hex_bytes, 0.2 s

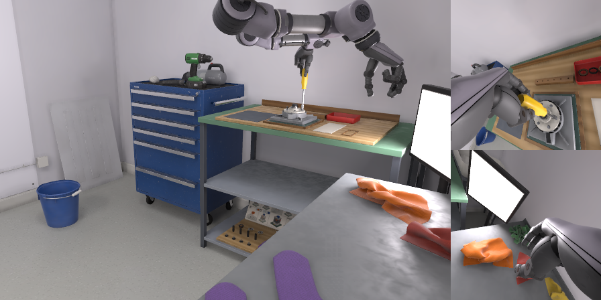R 441 124 1007, 0 100 0, 100 0 -3, 41, tips 15 19 124, 23 75 126, 5 75 125, -11 40 66, -27 38 59. L 395 138 1799, -5 100 -2, 1 -2 -100, 19, tips 15 -29 124, 22 -64 125, 5 -62 125, -12 -43 56, -28 -40 50. Base. Camera 1243, 0 29 96, 100 -1 0

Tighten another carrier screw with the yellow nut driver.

80080080080080080090C8008008008008008008008008008008008008008008007FA8017FA7A880827FF2D800800800800800800800800800800800800800800800800800800
